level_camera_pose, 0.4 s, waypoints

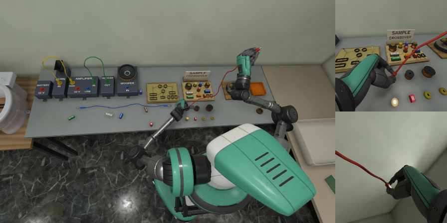R 472 589 605, 74 -24 63, -67 -39 63, 0, tips 14 36 124, 16 58 125, 7 45 63, -10 43 56, -22 42 51. L 259 1121 567, 60 79 13, 22 0 -98, 1, tips 14 -35 124, 16 -57 126, 6 -45 63, -10 -43 56, -21 -41 51. Base. Camera 2003, 9 90 42, 99 -10 0
R618647401574476563433461563000t500500500i500500500m500500500r500500500l500500500 L565780392560579513522500402001t500500500i500500500m500500500r500500500l500500500 B500500500

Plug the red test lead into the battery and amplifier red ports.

R615653400581503559450453572000t502507498i501493498r499500501l500499500 L561779391574565517523499403000t502493498i501507498m500500501
